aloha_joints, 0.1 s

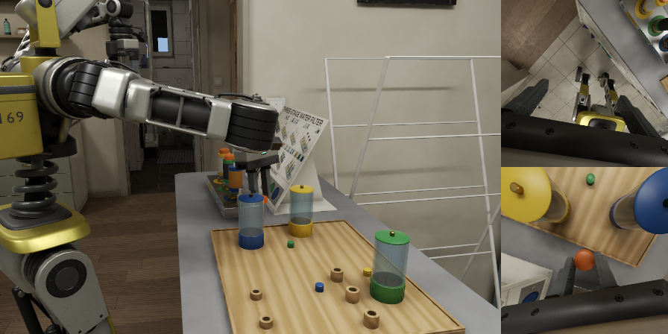R joints 67 62 -75 111 -107 95 138, 405 -306 94, 0 -15 -99, -100 0 0, 31. L joints 135 49 -100 117 127 -99 68, 320 180 361, 0 0 -100, 0 -100 0, 110. Torso joints 472. Base. Camera -294 -958 414, 69 68 -25, 70 -71 0
[2.363, 0.861, -1.743, 2.037, 2.224, -1.731, 1.184, 1.00, 1.175, 1.082, -1.308, 1.937, -1.872, 1.661, 2.400, 0.28, 0.472, 0.000, 0.000, 0.000]

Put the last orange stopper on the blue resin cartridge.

[2.363, 0.861, -1.743, 2.037, 2.224, -1.731, 1.185, 1.00, 1.202, 1.052, -1.304, 1.949, -1.870, 1.679, 2.269, 0.23, 0.472, 0.000, 0.000, 0.000]
